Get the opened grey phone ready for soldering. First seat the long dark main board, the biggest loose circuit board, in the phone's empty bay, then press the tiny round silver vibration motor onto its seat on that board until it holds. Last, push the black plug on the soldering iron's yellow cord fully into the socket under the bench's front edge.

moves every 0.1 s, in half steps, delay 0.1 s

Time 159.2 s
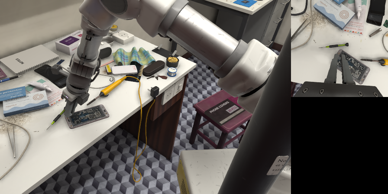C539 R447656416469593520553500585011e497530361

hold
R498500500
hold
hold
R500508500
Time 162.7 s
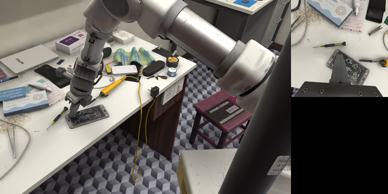C539 R447660418469593520553500585000e497532364

R500510500
R500518500
R502524500
R502528500
R500528500
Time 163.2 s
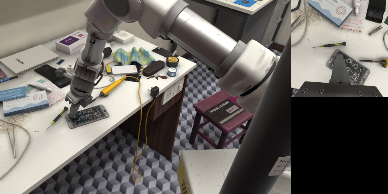C539 R447660418468593520553500585000e497532365

hold
hold
R500504500
R500482500498500498510
R500474500500500500507
R502474500500500500512
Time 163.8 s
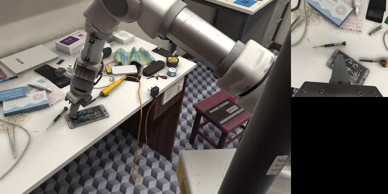C539 R447658418469593520553500585009e497531362

R504480501500500500500
R507478504502500502518
R528476512503502505500
R547480520505502507511e557460552
R547486520505502507500e564466564
